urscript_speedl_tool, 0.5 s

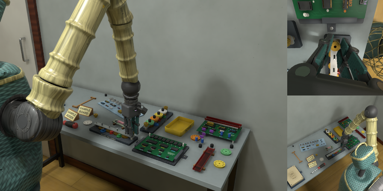R -60 653 1151, 0 100 1, -75 0 -66, 20. Base. Camera 715, 0 38 93, 100 0 0

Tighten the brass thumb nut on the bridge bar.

speedl(in_tool([0.001, 0.000, -0.004, 0.00, 0.00, -1.11]), a=5)
rq_move(175)
set_base([0.000, 0.000, 0.000])
